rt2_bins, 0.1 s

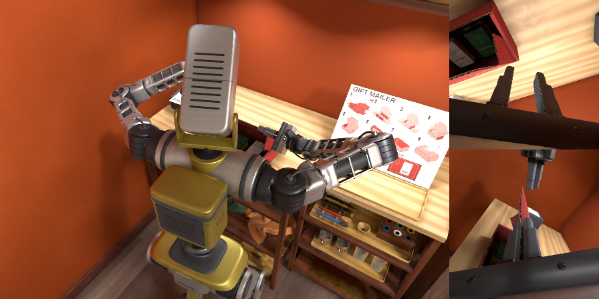R 440 -7 214, 17 99 0, 71 -13 70, 2. L 500 240 242, 38 -7 -92, 65 73 21, 30. Base. Camera -528 -335 1036, 66 33 -67, 44 -90 -2

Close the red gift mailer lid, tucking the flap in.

0 127 128 127 126 119 128 255 130 119 131 136 144 103 93 128 128 128
